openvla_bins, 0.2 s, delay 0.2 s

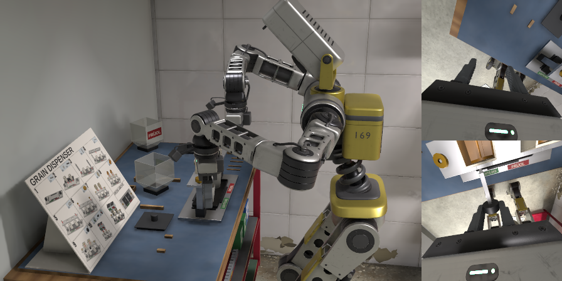R 85 20 1723, 6 94 34, 21 -35 92, 32. L -10 151 1461, 2 94 35, -9 -35 93, 66. Base. Camera 1628, -3 -94 -35

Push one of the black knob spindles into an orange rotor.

128 140 133 128 128 128 0 128 128 128 128 128 128 153 128 128 128
